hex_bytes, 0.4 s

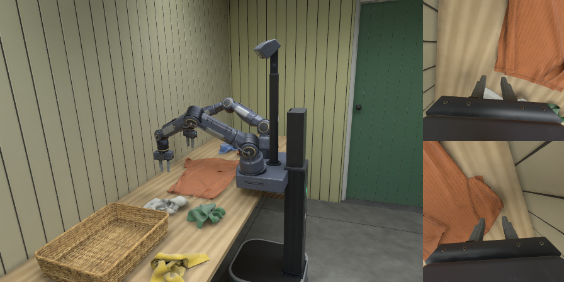R -196 669 2230, -5 100 6, -72 -7 69, 38. L -317 670 1740, 0 100 0, 98 0 -18, 33. Base. Camera 1612, -1 28 96, 100 5 0

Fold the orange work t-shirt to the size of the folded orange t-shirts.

8518DDA168018504AEA8978E8C4A118097FEA3EB38800800800
